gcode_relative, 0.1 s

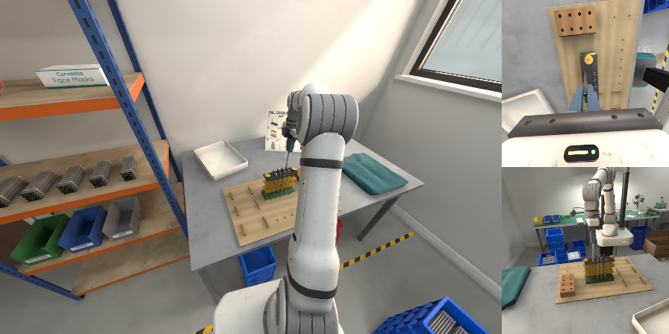R 619 -194 1113, 0 -1 -100, -99 -13 0, 7. Base. Camera 7 132 1559, 75 -17 -64, -22 -98 0

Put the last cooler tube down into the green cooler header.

G91 G1 X0.0 Y0.0 Z-10.4 A0.0 B0.0 C0.0 S0.0
